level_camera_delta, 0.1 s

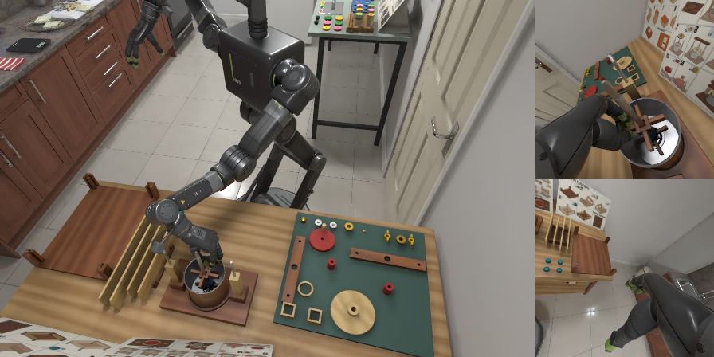R -473 605 1161, 0 100 0, -74 0 -67, 96, tips 15 -12 123, 21 106 124, 4 106 125, -13 107 122, -28 104 102. L -216 910 479, 0 99 -16, -100 1 9, 3, tips 15 -37 125, 24 -54 126, 7 -56 125, -10 -43 56, -22 -42 51. Base. Camera 1042, -3 74 67, 100 4 0

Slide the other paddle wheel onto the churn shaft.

R500500500500500500500 L500502500500500500498t504481493i497510496m499507497r500501500l501500501 B500500500
